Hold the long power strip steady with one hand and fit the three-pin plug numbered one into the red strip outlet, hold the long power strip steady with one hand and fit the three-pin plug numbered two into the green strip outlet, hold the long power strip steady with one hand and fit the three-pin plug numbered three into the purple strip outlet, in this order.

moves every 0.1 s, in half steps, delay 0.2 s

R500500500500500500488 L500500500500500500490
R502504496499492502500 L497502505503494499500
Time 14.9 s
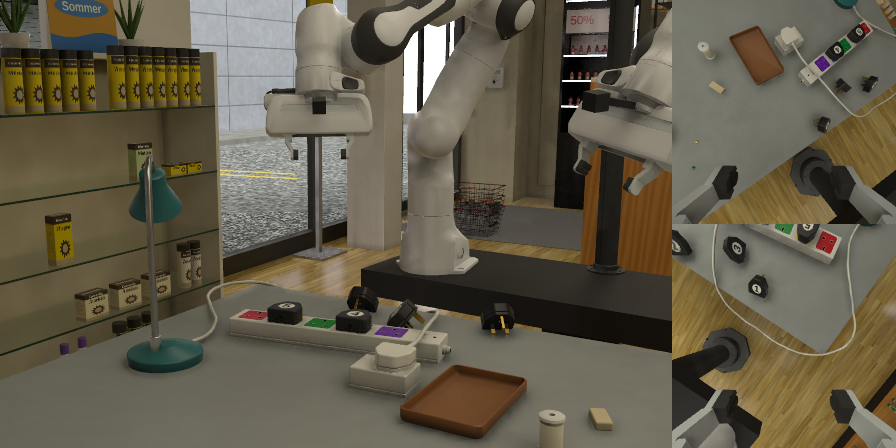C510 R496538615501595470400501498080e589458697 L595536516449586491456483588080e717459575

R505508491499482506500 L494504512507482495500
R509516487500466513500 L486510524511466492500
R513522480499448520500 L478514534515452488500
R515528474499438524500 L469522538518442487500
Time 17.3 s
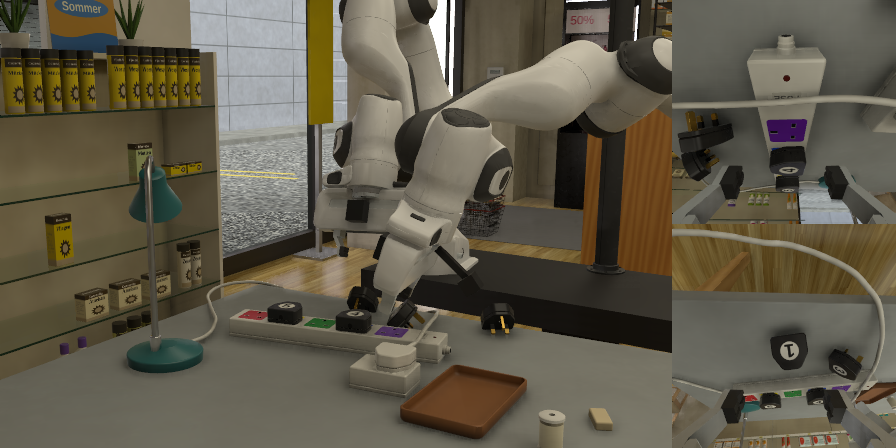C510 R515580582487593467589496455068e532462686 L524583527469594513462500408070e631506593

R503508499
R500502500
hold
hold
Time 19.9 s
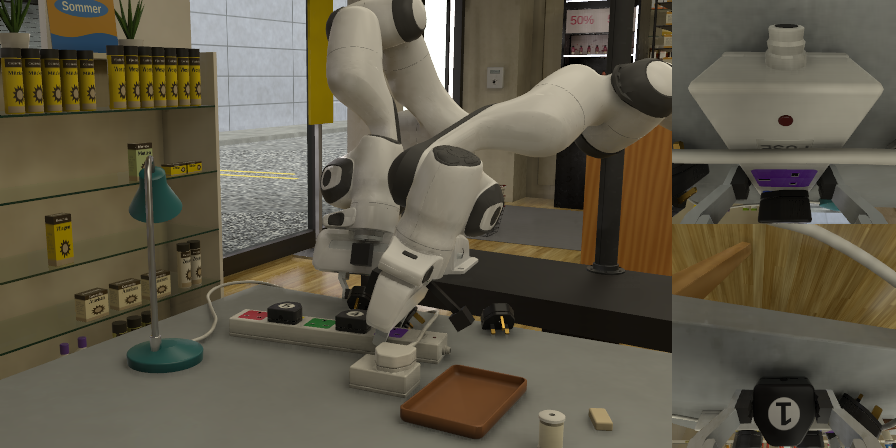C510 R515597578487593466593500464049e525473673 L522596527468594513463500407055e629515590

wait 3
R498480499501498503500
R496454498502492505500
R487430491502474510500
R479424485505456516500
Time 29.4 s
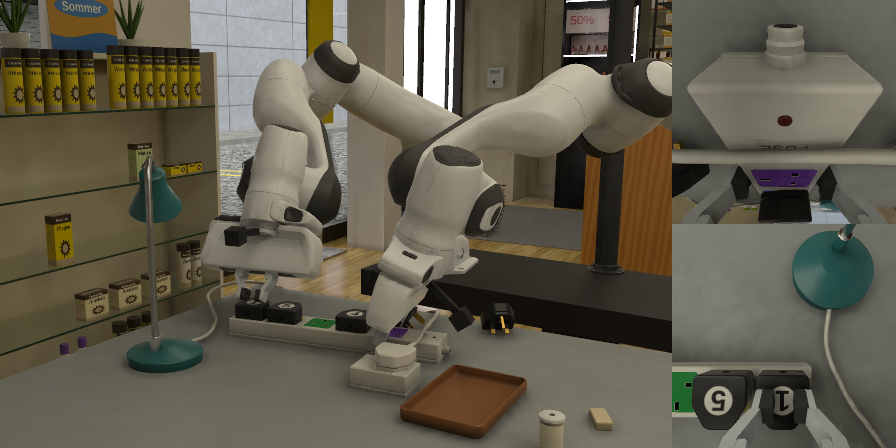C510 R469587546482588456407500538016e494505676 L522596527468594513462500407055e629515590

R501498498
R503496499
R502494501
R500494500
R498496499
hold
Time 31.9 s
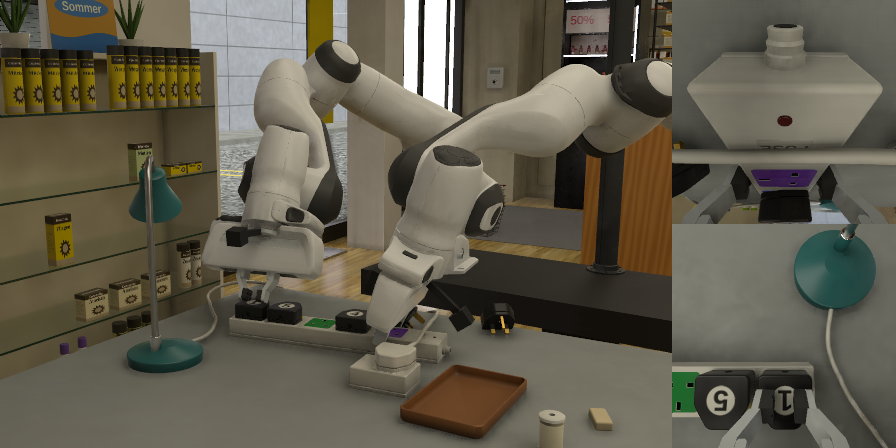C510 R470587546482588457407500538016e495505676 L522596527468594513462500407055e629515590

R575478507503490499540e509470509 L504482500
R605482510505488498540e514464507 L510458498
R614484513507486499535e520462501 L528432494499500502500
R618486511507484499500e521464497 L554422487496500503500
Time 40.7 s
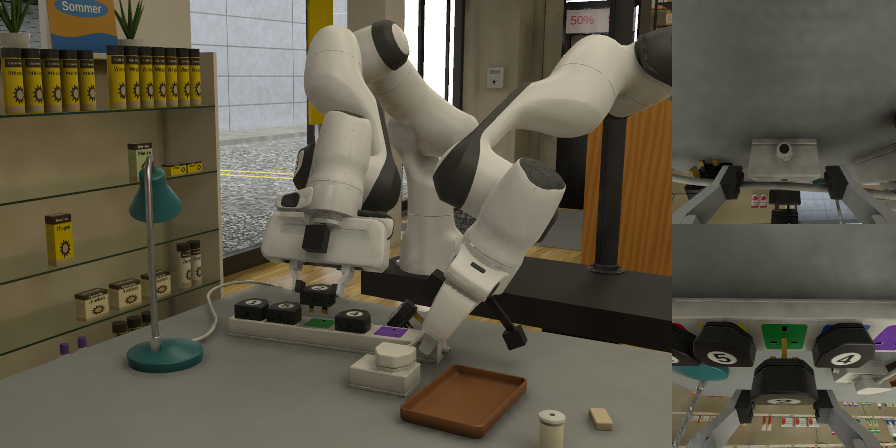C510 R496581534482589458593501462049e515492661 L538596521454587519462500408070e634500589

hold
L499500502500500500460
L499500502500500500460
L500500500500500500460
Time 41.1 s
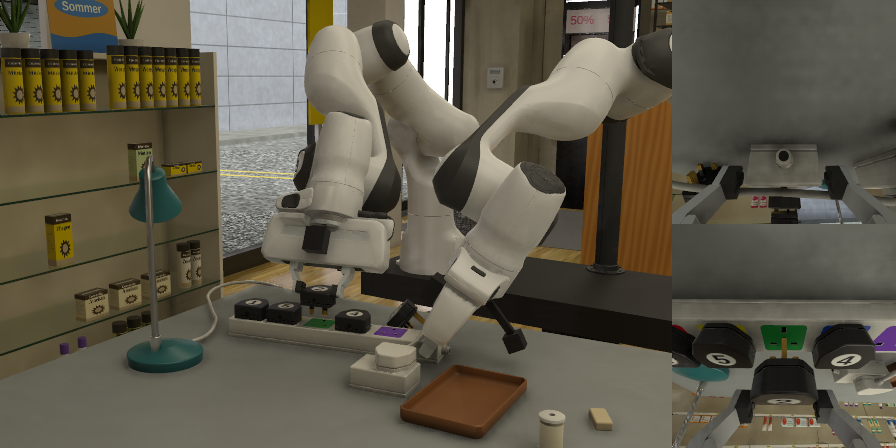C510 R496581534482589458593501462049e515492660 L538597521454587519462500407070e634501589

L500500500500500500460
L500500500500500500490
L500500500500500500490
L500500500500500500490
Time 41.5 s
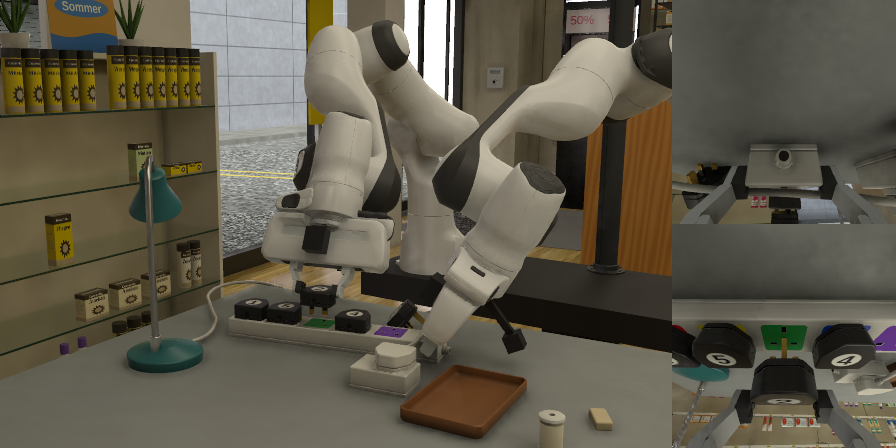C510 R496581534482589458593501462049e515492660 L538597521454587519462500407055e633501589

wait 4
R500502500
R499506502
R499510502499498497500
R500512500
R500512500500500500500
R502510501
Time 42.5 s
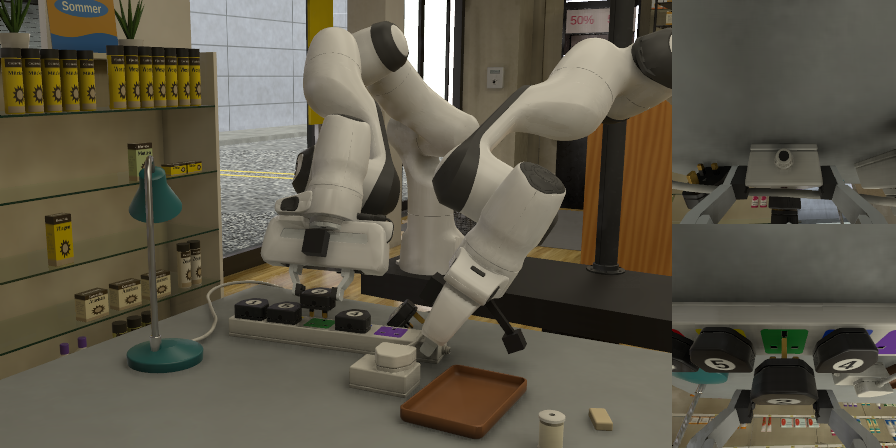C510 R495583535483589457593500463049e515492660 L538597521454586519462500408055e633501589

R500510500
R498512499
R500512500
R500512500
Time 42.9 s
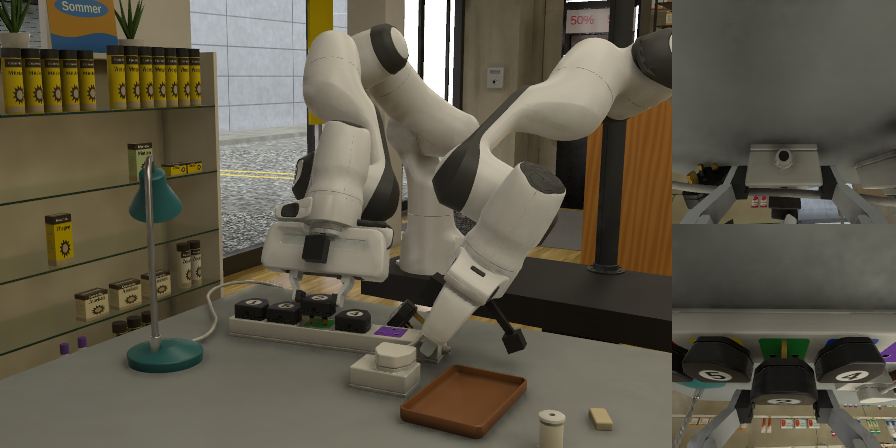C510 R496585535483589457593500463049e515493660 L538597521454586519462500408055e634501589

R500514500
hold
hold
R500500500
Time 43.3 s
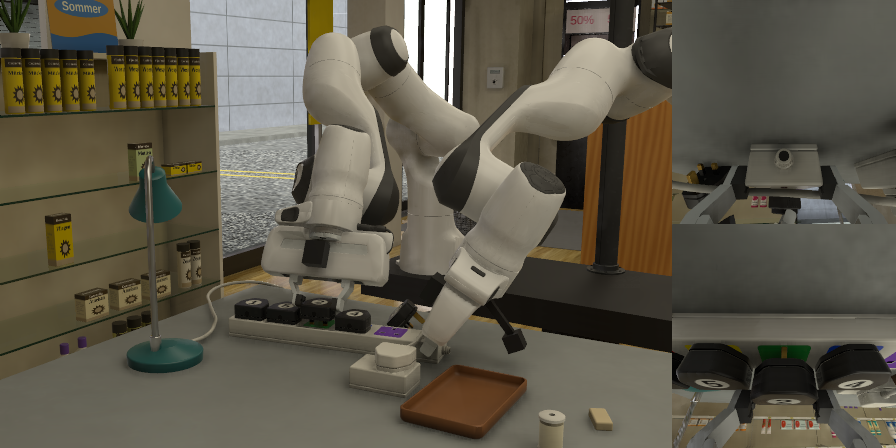C510 R496587534483589457593500463049e515494659 L538597521453586519462500407055e634501589

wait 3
R500500500500500500510
R500500500500500500509
hold
hold
R500498500
R499488502
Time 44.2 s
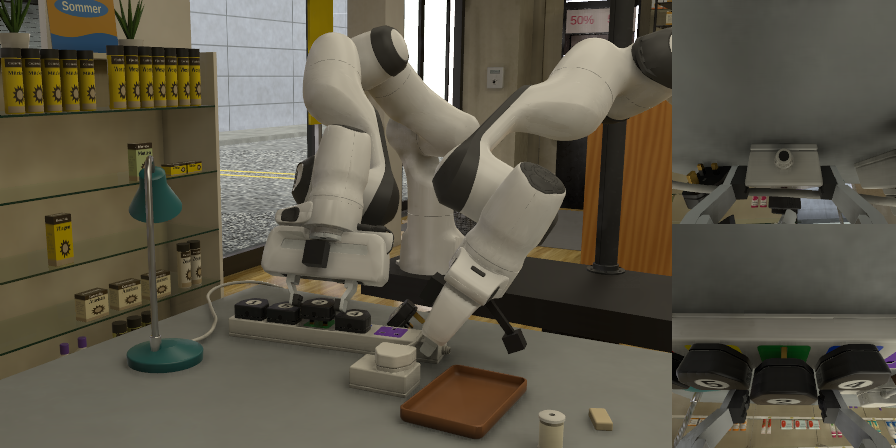C510 R496587534483589457593500463059e515494659 L538597521453586519462500407055e634501589

R500482504
R502482505500502500500
R504490506501502498500
hold
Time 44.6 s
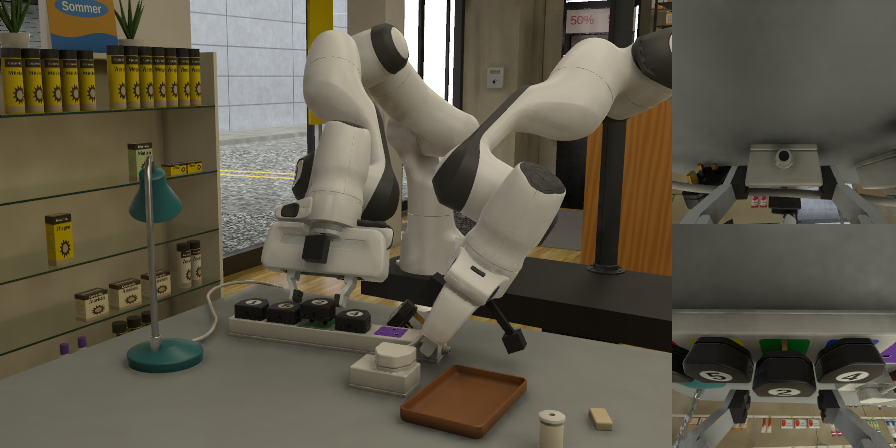C510 R496584535483589457593500463058e515493660 L538597521454586519462500407055e634501589

hold
R501500498500500500460
R501500498500500500460
R500500500500500500460
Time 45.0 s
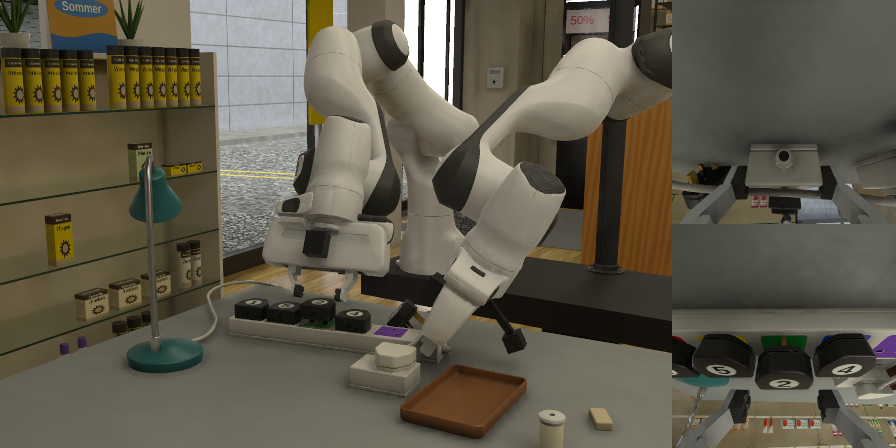C510 R496583536483589458592500462058e515492661 L538597521454587519462500408055e634501589

hold
hold
R500500500500500500477
hold
R500504500
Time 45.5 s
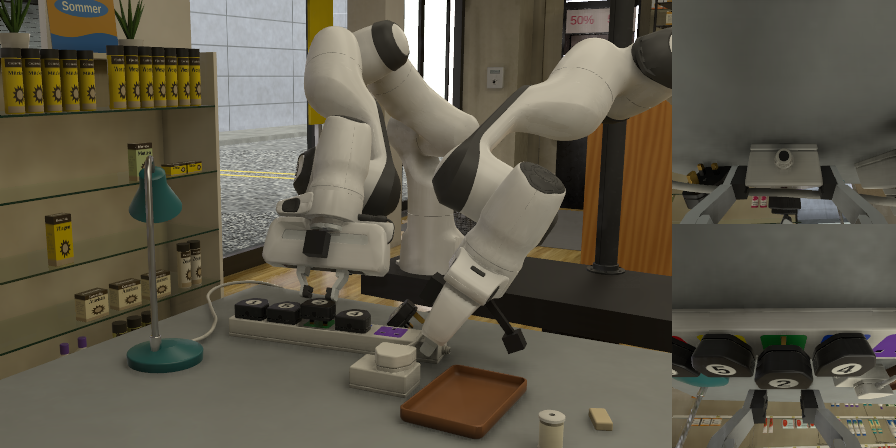C510 R496583536483589458592500462019e515492661 L538597521454587519462500408055e634501589

R500510500
R500516500
R499522502
R500528504
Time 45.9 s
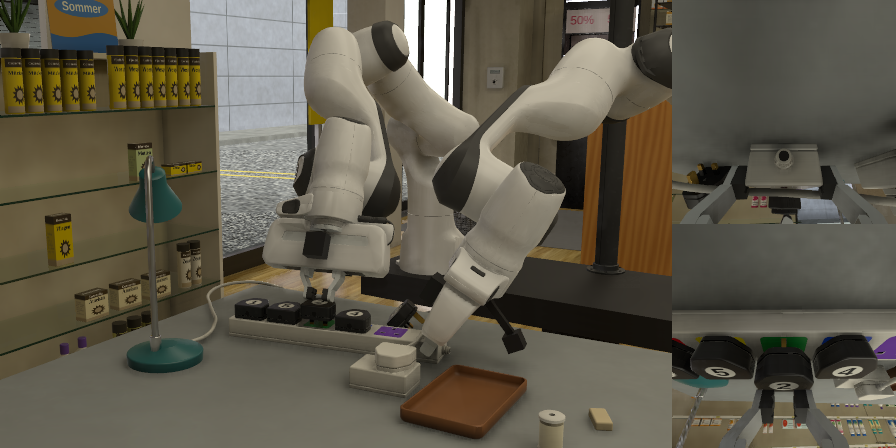C510 R496584536483589458592500462016e515492660 L538597521454587519462500408055e634501589

R502534505
R501536507
R501538507
R501542507
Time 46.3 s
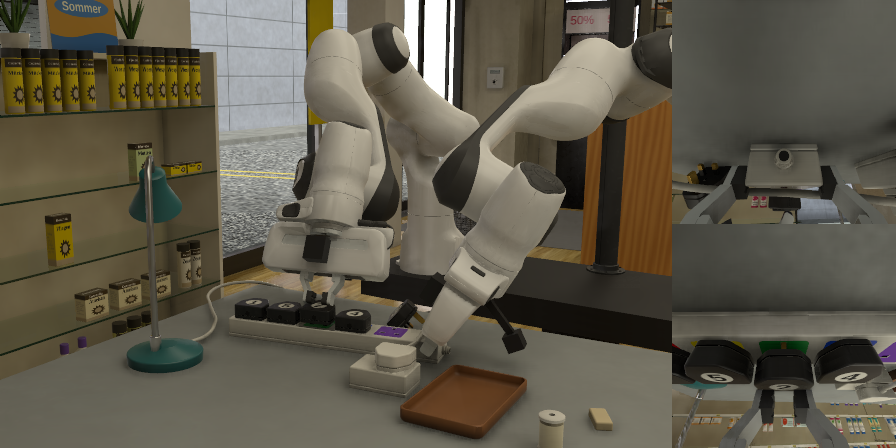C510 R496585535482588456592500462016e515493660 L538597521454587519462500407055e633501589

R501546507
R501548507
R501550507
R501548507
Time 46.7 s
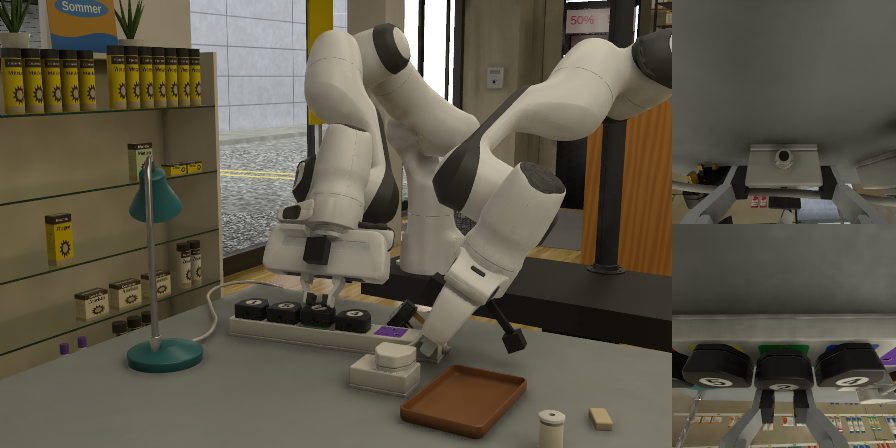C510 R496586535482588456592500462016e516493659 L538597521454587519462500407055e633501589

hold
hold
R500518504503500499500 L498500499500500500510
R499494502500498500540 L498500499500500500505
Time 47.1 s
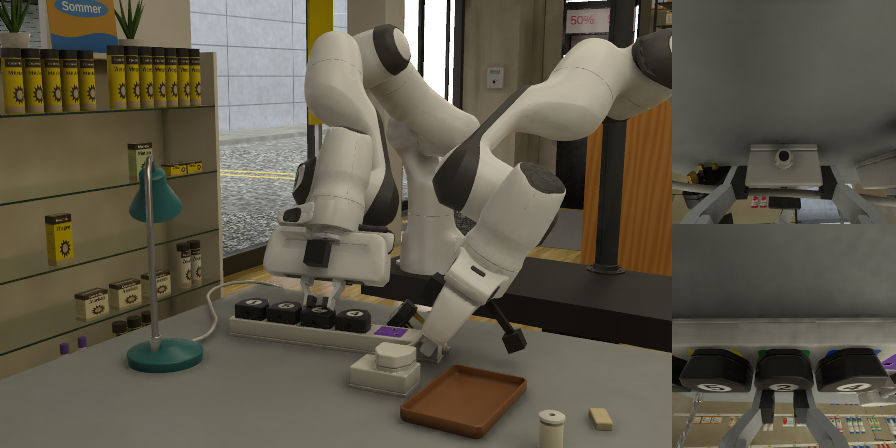C510 R496587536482588456592500462016e516493659 L538597521454587519462500407055e633501589

R495480502502490501540
R487474503507480504540 L500498500
R480480508515464505540 L501484503
R476488512520448505540 L497462505500498496500
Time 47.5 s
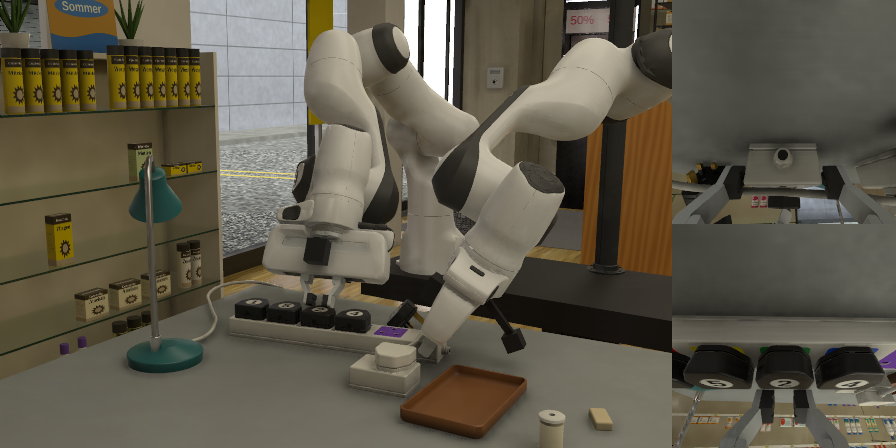C510 R496585536483588456594501465016e515492660 L538596521454587519462500408065e633501589

R469490516520442505531e456524525 L491438522497496485500
R470492514518440505500e461528520 L484428541494494472500
R472494515516438504500e468528515 L476442560490492461500
R472496515514438503500e474528511 L475468568488488453500
